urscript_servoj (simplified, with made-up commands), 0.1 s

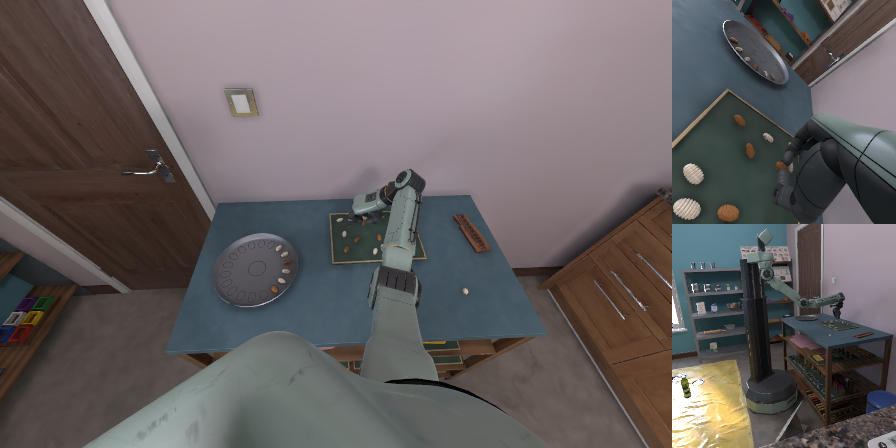R joints -39 44 58 38 -94 -94, 521 512 875, 14 14 -98, -70 71 0, 0, tips 22 41 128, 24 68 131, 8 53 78, -13 50 69. Torso joints 625. Base. Camera 75 63 1602, 37 53 -76, 82 -58 0
servoj([-0.6747, 0.7656, 1.0062, 0.6612, -1.6336, -1.6489])
rq_move(254)
set_thumb([0.022, 0.041, 0.128])
set_index([0.024, 0.068, 0.131])
set_middle([0.008, 0.053, 0.078])
set_ring([-0.013, 0.050, 0.069])
set_torso([0.625])
set_base([0.000, 0.000, 0.0000])

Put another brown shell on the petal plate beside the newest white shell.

servoj([-0.7179, 0.7323, 1.0746, 0.6453, -1.6425, -1.5757])
rq_move(255)
set_thumb([0.022, 0.044, 0.127])
set_index([0.025, 0.065, 0.129])
set_ring([-0.013, 0.050, 0.070])
set_base([0.000, 0.000, -0.0001])
